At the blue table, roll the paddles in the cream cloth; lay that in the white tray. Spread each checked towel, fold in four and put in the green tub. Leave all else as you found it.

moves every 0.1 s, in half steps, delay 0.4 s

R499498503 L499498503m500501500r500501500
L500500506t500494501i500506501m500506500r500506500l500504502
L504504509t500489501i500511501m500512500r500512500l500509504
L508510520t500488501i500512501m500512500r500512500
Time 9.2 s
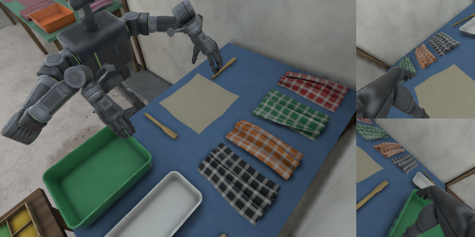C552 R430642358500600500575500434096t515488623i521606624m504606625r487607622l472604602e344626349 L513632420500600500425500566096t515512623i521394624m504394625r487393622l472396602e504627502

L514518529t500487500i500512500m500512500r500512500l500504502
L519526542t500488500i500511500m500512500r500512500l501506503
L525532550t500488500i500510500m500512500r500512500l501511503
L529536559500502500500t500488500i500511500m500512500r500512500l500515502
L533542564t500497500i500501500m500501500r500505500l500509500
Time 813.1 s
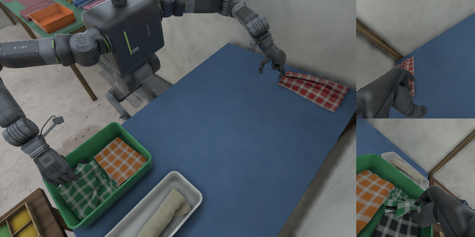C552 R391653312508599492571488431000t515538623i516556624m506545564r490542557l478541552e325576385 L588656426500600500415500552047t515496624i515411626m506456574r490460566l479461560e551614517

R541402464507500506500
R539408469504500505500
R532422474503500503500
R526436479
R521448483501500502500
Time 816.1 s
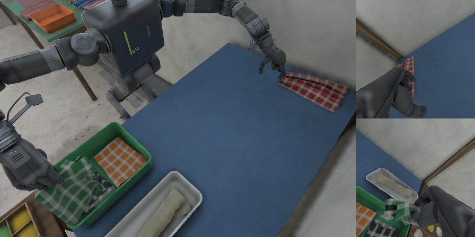C552 R409613296501600500571499430000t515538623i516556624m506545564r490542557l478541552e336581365 L589656426500600500415500552047t515496624i515411626m506456574r490460566l479461560e551614517

hold
hold
hold
hold
R506496498500504500500
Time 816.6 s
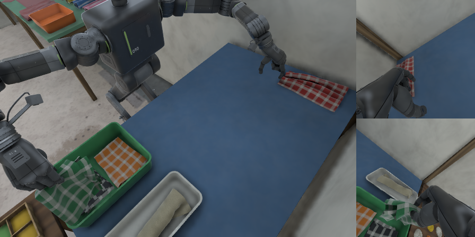C552 R409613296500600500571499430000t515538623i516556624m506545564r490542557l478541552e336581365 L589656426500600500415500552047t515496624i515411626m506456574r490460566l479461560e551614517

R512494493500508500500
R521492487500514500500
R527492482500518500500
R535492479501524502500
R538492476501526502500
R538492476500528500500
R533494475498528501500
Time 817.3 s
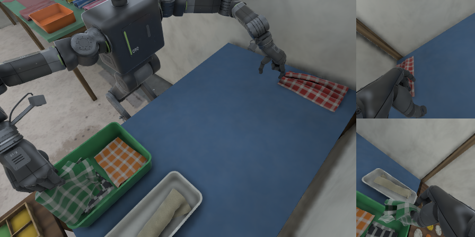C552 R412612293501600500565499424000t515538623i516556624m506545564r490542557l478541552e339584361 L588656426500600500415500552047t515496624i515411626m506456574r490460566l479461560e551614517

R532498478498530501500
R530502479498532501500
R533508480500534500500
R535512479500536500500
R533514480500534500500
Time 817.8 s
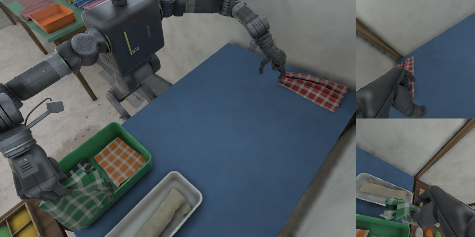C552 R420612287500600500546500411000t515538623i516556624m506545564r490542557l478541552e351597349 L589656426500600500415500552047t515496624i515411626m506456574r490460566l479461560e551614517

R529514481498532501500
R521510487498524501500
R515506494498516501500
R506502498
R503500501500504500500
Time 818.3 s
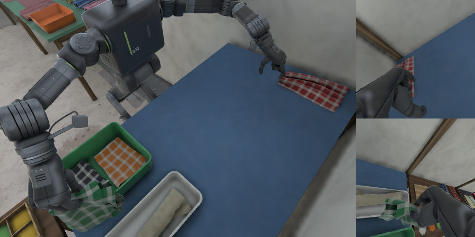C552 R428615281500600500519500402000t515538623i516556624m506545564r490542557l478541552e365606342 L589656426500600500415500552047t515496624i515411626m506456574r490460566l479461560e551614517

hold
hold
R499496503
hold
hold
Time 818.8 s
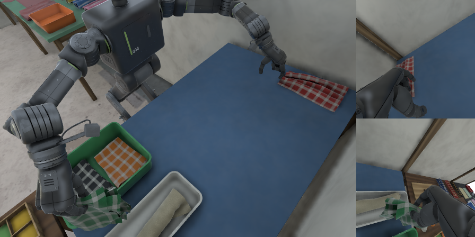C552 R430616280500600500511500401000t515538623i516556624m506545564r490542557l478541552e369608340 L589656426500600500415500552047t515496624i515411626m506456574r490460566l479461560e551614517

R495496504
hold
hold
hold
hold
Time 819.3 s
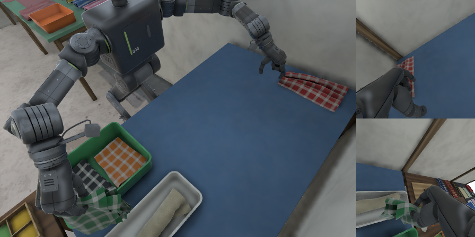C552 R430616280500600500511500401000t515538623i516556624m506545564r490542557l478541552e369607340 L589656426500600500415500552047t515496624i515411626m506456574r490460566l479461560e551614517

hold
hold
hold
hold
hold
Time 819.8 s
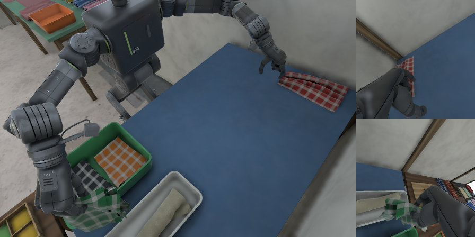C552 R429616280500600500511500401000t515538623i516556624m506545564r490542557l478541552e368607340 L589656426500600500415500552047t515496624i515411626m506456574r490460566l479461560e551614517

hold
hold
hold
hold
hold
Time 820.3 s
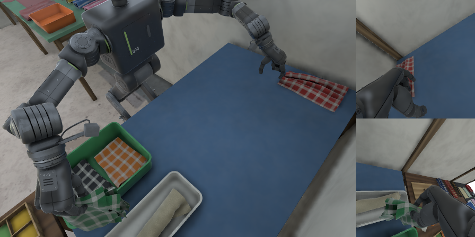C552 R429616280500600500511500401000t515538623i516556624m506545564r490542557l478541552e368607340 L589656426500600500415500552047t515496624i515411626m506456574r490460566l479461560e551614517

R489492511500494500500
R476486521500488500500
R455478534500482500500
R441476546502476499500
R432476554503472501500
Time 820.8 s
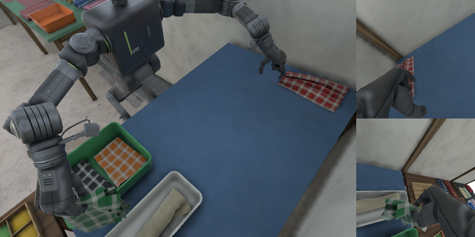C552 R429616280500600500512500401000t515538623i516556624m506545564r490542557l478541552e368607341 L589656426500600500415500552047t515496624i515411626m506456574r490460566l479461560e551614517

R430476557503468501500e388390581
R433480558503468501500e402380592
R432486561504470500500
R431490563504472500500
R427492565505472502500
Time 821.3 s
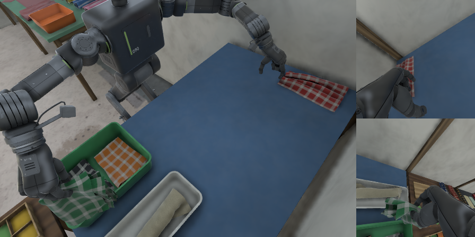C552 R416611291499600501532501405000t515538623i516556624m506545564r490542557l478541552e347593352 L589656426500600500415500552047t515496624i515411626m506456574r490460566l479461560e551614517

R426494563505472502500
R428496562508474503500
R427498565508478503500
R429498564509482505500
R427498565507482506500
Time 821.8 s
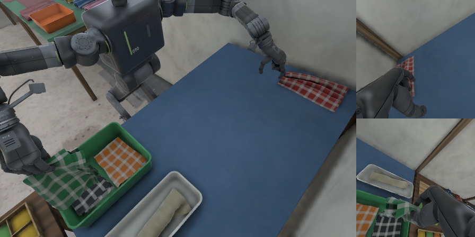C552 R399609306497600503554504416000t515538623i516556624m506545564r490542557l478541552e330575376 L589656426500600500415500552047t515496624i515411626m506456574r490460566l479461560e551614517

R429500564507484506500
R432502561507486506500
R437502556508490508500
R442502552508494508500
R444504549508496508500e489514552
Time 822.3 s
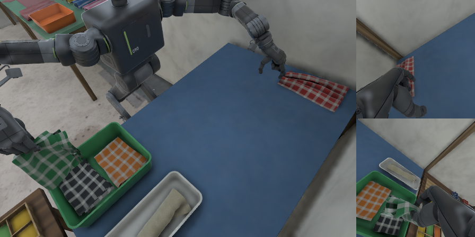C552 R381609322493599508567511426000t515538623i516556624m506545564r490542557l478541552e322575395 L588656426500600500415500552047t515496624i515411626m506456574r490460566l479461560e551614517

R449506545507498506500e488534540
R454510541507498506500e487556525
R462512533e488558518
R471516525504500505500e493552509
R483520516504500505500e496544502
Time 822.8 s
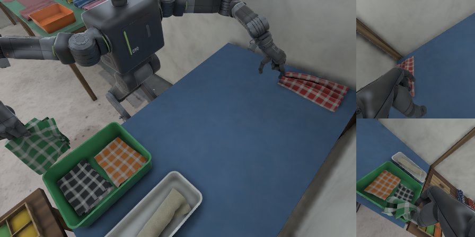C552 R366611335487598513570518431000t515538623i516556624m506545564r490542557l478541552e319579409 L588656427500600500415500552047t515496624i515411626m506456574r490460566l479461560e551614517

R491526510e498532501
R498532505503500503500e498522505
R497536503e498512512
R499532503
R501522502
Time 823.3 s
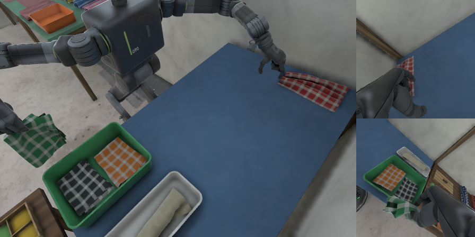C552 R359615341484597516570522432000t515538623i516556624m506545564r490542557l478541552e317592412 L588656427500600500415500552047t515496624i515411626m506456574r490460566l479461560e551614517

hold
R502502499
hold
hold
hold
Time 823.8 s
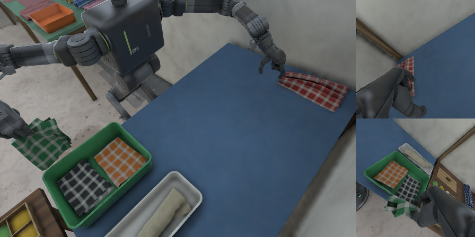C552 R358622342483597517569524432000t515538623i516556624m506545564r490542557l478541552e317594414 L588656427500600500415500552047t515496624i515411626m506456574r490460566l479461560e551614517

hold
hold
R506500498
hold
R506500498
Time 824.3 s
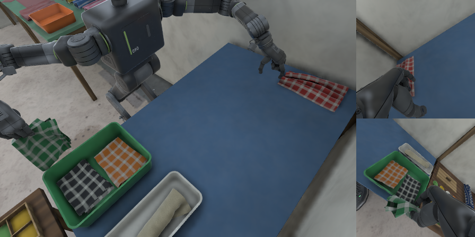C552 R358622342483597517569524432000t515538623i516556624m506545564r490542557l478541552e317594414 L588656427500600500415500552047t515496624i515411626m506456574r490460566l479461560e551614517

hold
hold
R502498499
hold
hold
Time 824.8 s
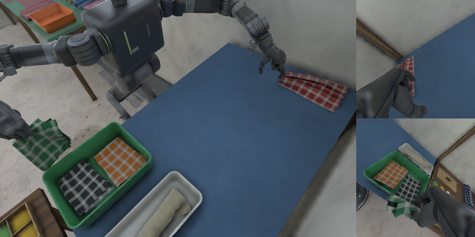C552 R359622341483597517569524432000t515538623i516556624m506545564r490542557l478541552e317594414 L588656427500600500415500552047t515496624i515411626m506456574r490460566l479461560e551614517

R511510491
R521522483
R532530474
R539528469
R544526465
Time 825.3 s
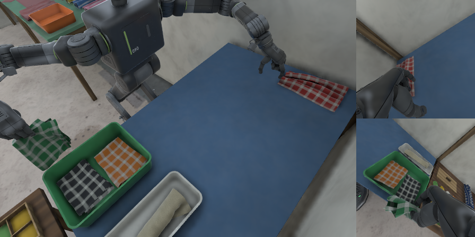C552 R359623341483597517569523432000t515538623i516556624m506545564r490542557l478541552e317594413 L588656427500600500415500552047t515496624i515411626m506456574r490460566l479461560e551614517

R547526461
R550530458
R553536456
R554544454e514504440
R554550454e519506436
